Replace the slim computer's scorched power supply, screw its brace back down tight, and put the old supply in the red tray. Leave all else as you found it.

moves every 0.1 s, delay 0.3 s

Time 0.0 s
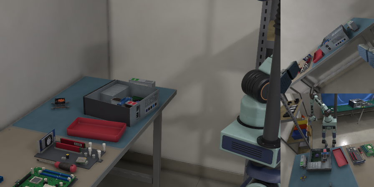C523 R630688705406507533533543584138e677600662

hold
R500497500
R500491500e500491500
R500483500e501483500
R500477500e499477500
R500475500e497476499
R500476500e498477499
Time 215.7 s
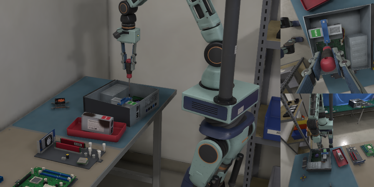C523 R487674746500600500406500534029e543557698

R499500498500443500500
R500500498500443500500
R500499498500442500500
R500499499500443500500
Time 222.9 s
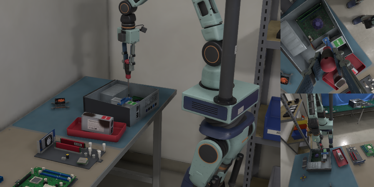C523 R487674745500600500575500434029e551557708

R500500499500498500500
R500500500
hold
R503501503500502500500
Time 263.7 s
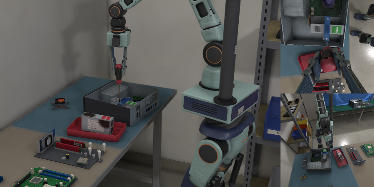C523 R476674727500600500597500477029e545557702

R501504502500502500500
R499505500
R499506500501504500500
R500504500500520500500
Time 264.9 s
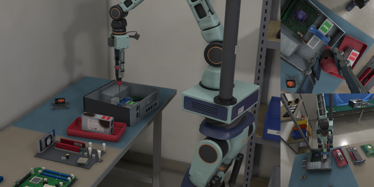C523 R476676729500600500531500405029e542558698

R500503501500554500500
R500504501500554500500
R500504501500555500500
R500504500500555499500
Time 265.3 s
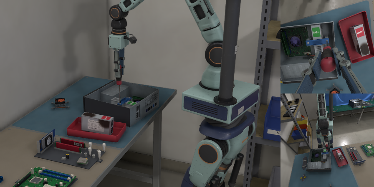C523 R476676730500600500453500412029e540558695

R501504500500554500500
R501504500500554500500e493503486
R501504500500554500500
R500504500500555499500
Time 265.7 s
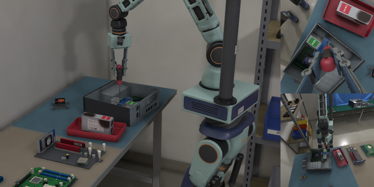C523 R476676730500600500404500473029e538558691

R501504500500555500500
R501504500500555500500
R501504500500554500500
R500504499500555500500
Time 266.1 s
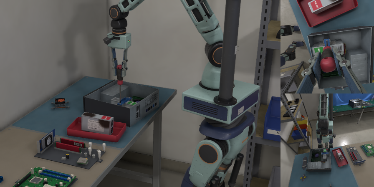C523 R477676730500600500414500550029e536559686

R501504499500555500500
R500504499500555500500
R500503499500550500500
R500499500
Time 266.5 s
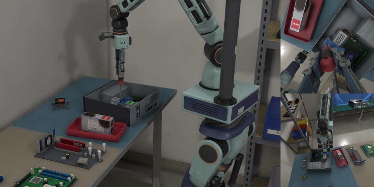C523 R477676730500600500476500597029e534561681

R500495500501499500500
R499494501500472500500
R499496500500452500500
R499499500500444500500
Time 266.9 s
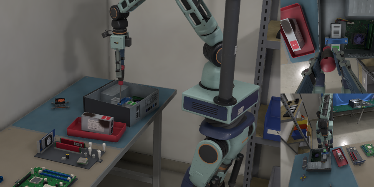C523 R477676730500600500527500596029e531562676

R499499499500444500500
R499499499500444500500
R499500500500443500500
R499500500500443500500e504498509
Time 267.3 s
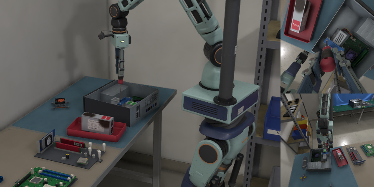C523 R477675730500600500459500591029e535560681

R499499499500442500500
R499499498500442500500
R498499498500442500500
R499500499500444500500
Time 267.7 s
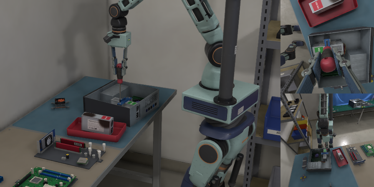C523 R476675729500600500405500530029e537559686

R499500499500442500500
R500500498500443500500
R500499498500442500500
R500499498500443500500
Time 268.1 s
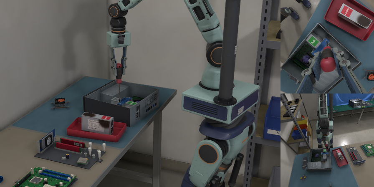C523 R476674729500600500415500447029e539558690

R500499499500443500500
R500500499500443500500
R500500498501443500500
R500499498501443500500
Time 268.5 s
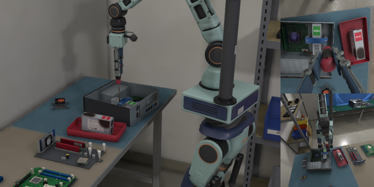C523 R476674728500600500485500401029e541557694

R501499499500443500500e503499505
R501499500500443500500
R500500499500445500500
R500500499500466500500
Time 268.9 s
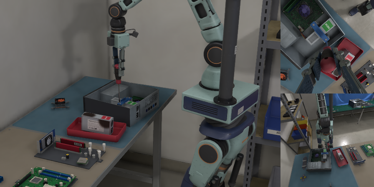C523 R476674727500600500564500423029e543557698

R500500500500488500500
hold
hold
R502501503500502500500
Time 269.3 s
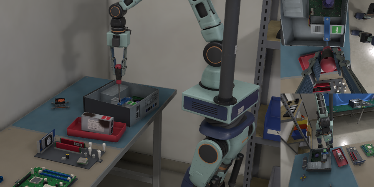C523 R476674727500600500597500476029e544557700

R504503505500503500500
R503504505500503500500
R501505502500502500500
R500506500
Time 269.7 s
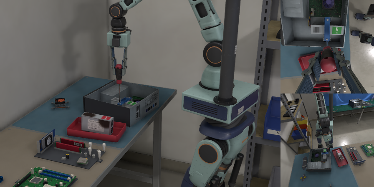C523 R476674728500600500597500474029e545557700

R500506499500505500500
R500503500500521500500
R499503500500538500500
R499503500499550500500
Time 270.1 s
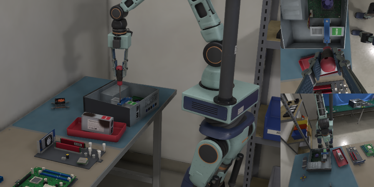C523 R477676729500600500596500471029e544557701

R499503500500553500500
R500503500500541500500
R500503500500528500500
R500500500500497500500
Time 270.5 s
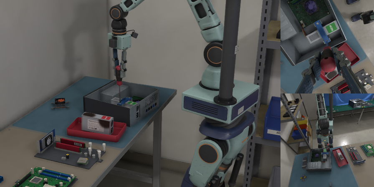C523 R477676729500600500566500425029e543557699

hold
hold
hold
hold
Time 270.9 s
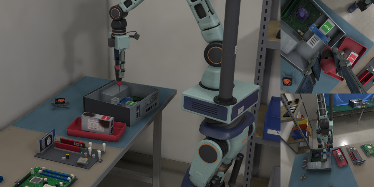C523 R476676729500600500550500413029e542557697

hold
R500498500
R500495500
R500494500
R499494500
R499495500
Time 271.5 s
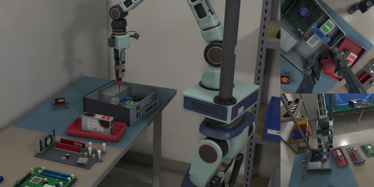C523 R476676729500600500550500414029e542557698

R500497500
hold
hold
hold
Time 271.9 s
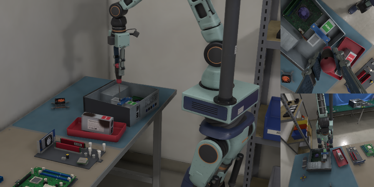C523 R476674729500600500550501414029e543557697

R499495498500497500500
R496490495500494500500
R489488486501488501500
R481489475502482503500
R473493464503478504500
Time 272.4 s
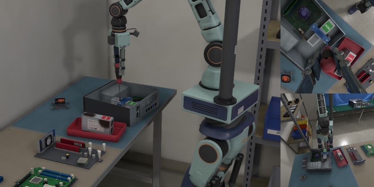C523 R476673729500600500552500414029e544556697

R467498456504475505500
R465502453505474505500
R465502453505474505500
R465501452505474504500
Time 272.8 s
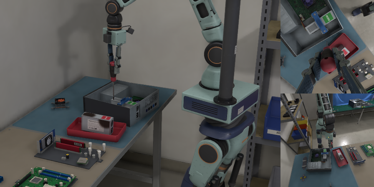C523 R469668719496600503571505430029e544556694

R465501453505475504500
R465502453506475504500
R464502452507474504500
R464502452508474504500
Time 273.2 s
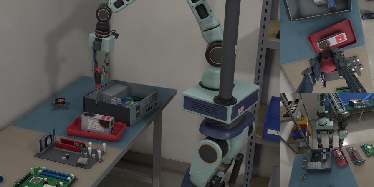C523 R453669699488599508592514463029e538558689

R465502453508475504500
R466502453508475503500e478517478
R465502453509474503500
R464502453510475503500
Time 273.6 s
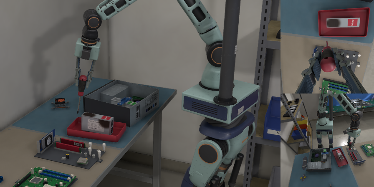C523 R437670678480597512598520502029e529564683

R467502454510476503500
R472505455512475505500
R479510458515476507500
R489514462518478511500
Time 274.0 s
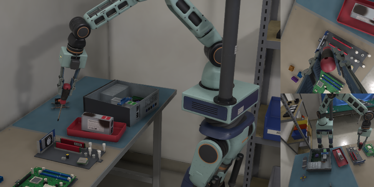C523 R422671658472595516589520541029e519572673

R496518465520479513500
R501523470520481512500
R502529477517486510500
R502538485512491507500
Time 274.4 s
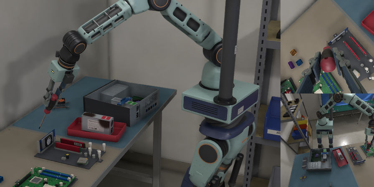C523 R412675640457587524567513573029e515580660

R502543492507495503500
R501543498502498501500
R500542500
R501537501
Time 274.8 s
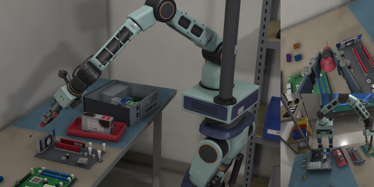C523 R412688629439572533548501588029e517587643

R501528500
R501517500
R501509500500500500507
R503505499
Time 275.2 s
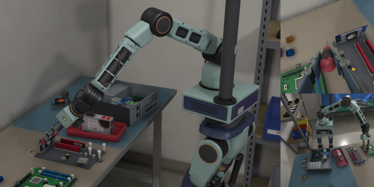C523 R412705628438571533547500588029e514597637

R507505497
R510506495
R511506494
R513511493
